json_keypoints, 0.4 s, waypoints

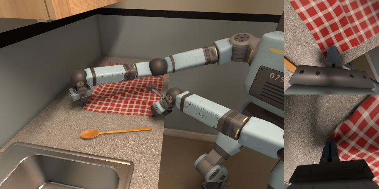R 769 -652 930, 0 -29 -96, -100 0 0, 2. L 494 -381 932, 10 -58 -81, -99 -16 0, 0. Camera 915 102 1456, -48 -68 -56, -82 57 2
{"right": {"points": [768.8, -618.1, 1045.3, 780.3, -652.4, 930.3, 758.1, -652.5, 930.3]}, "left": {"points": [482.5, -312.0, 1029.4, 484.2, -383.0, 932.2, 504.0, -379.8, 932.2]}}

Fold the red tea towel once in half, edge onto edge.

{"right": {"points": [782.1, -617.4, 1040.4, 811.4, -652.0, 925.6, 753.4, -652.1, 925.5]}, "left": {"points": [483.3, -312.4, 1023.8, 484.6, -382.8, 926.2, 504.3, -379.5, 926.1]}}
